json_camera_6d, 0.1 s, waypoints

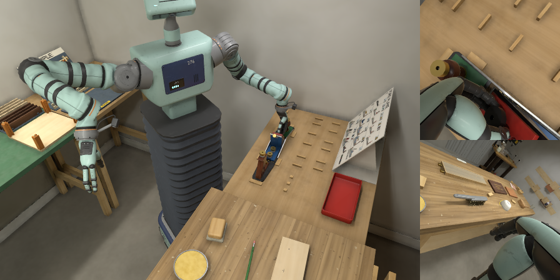R -332 108 934, 5 77 63, 2 63 -77, 81, tips 13 -10 103, 18 89 104, 3 90 105. L 358 -38 1613, -30 96 -2, -48 -17 -86, 29, tips 13 -15 105, 20 -55 106, 5 -57 105. Base. Camera 1081, -5 -77 -63
{"right": {"position": [-0.332, 0.108, 0.934], "rotation": [0.999, -0.052, -0.015, 0.022, 0.632, -0.775], "gripper": 0.081, "thumb": [0.013, -0.010, 0.103], "index": [0.018, 0.089, 0.104], "middle": [0.003, 0.090, 0.105]}, "left": {"position": [0.358, -0.038, 1.613], "rotation": [0.825, 0.242, -0.511, -0.483, -0.170, -0.859], "gripper": 0.029, "thumb": [0.013, -0.015, 0.105], "index": [0.020, -0.055, 0.106], "middle": [0.005, -0.057, 0.105]}, "base": [0.000, 0.000, 0.000]}

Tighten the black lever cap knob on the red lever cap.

{"right": {"position": [-0.334, 0.108, 0.935], "rotation": [0.998, -0.053, -0.015, 0.022, 0.633, -0.774], "gripper": 0.081, "thumb": [0.013, -0.010, 0.103], "index": [0.018, 0.089, 0.104], "middle": [0.003, 0.090, 0.105]}, "left": {"position": [0.356, -0.038, 1.613], "rotation": [0.512, 0.131, -0.849, -0.805, -0.271, -0.527], "gripper": 0.014, "thumb": [0.013, -0.020, 0.104], "index": [0.020, -0.052, 0.106], "middle": [0.006, -0.055, 0.105]}, "base": [0.000, 0.000, 0.000]}
